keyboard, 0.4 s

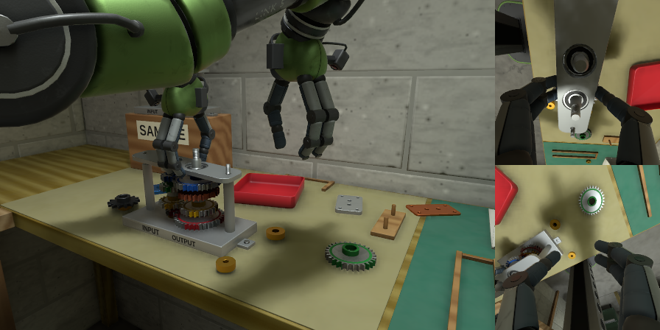R 66 99 488, 0 100 0, 53 0 -85, 51, tips 0 -34 145, 12 33 147, -12 33 147. L -106 157 598, -1 100 1, 54 0 84, 49, tips 0 32 144, 12 -34 146, -12 -34 147. Base. Camera 286, 0 26 97, 100 2 0

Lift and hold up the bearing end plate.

L> r3 w1 k1 l2 x15
